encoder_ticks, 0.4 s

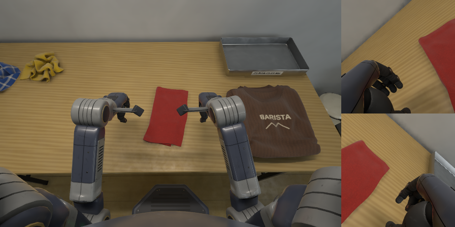R joints -49 2 30 121 -12 -87 15, 413 -117 932, 0 0 -100, 100 0 0, 22, tips 15 21 124, 15 73 125, 6 43 74, -10 40 66, -21 40 59. L joints -29 -1 22 124 -3 -86 5, 412 171 933, 1 0 -100, -100 0 -1, 36, tips 15 -21 124, 21 -72 125, 4 -73 126, -12 -73 122, -27 -75 109. Torso joints 639. Base. Head 0 60. Camera 99 0 1483, 50 0 -87, 0 -100 0
1489,2076,2394,3424,1911,1053,2219,22,15,21,124,15,73,125,6,43,74,-10,40,66,-21,40,59,1722,2039,2303,3456,2010,1073,2110,36,15,-21,124,21,-72,125,4,-73,126,-12,-73,122,-27,-75,109,639,0,0,2048,2048,2733

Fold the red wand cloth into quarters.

1489,2076,2394,3423,1913,1054,2219,22,15,21,125,15,73,125,6,43,74,-10,41,66,-21,40,58,1722,2038,2304,3454,2011,1076,2109,49,15,-2,126,18,-92,127,5,-50,103,-11,-52,106,-24,-59,103,639,0,0,2048,2047,2733
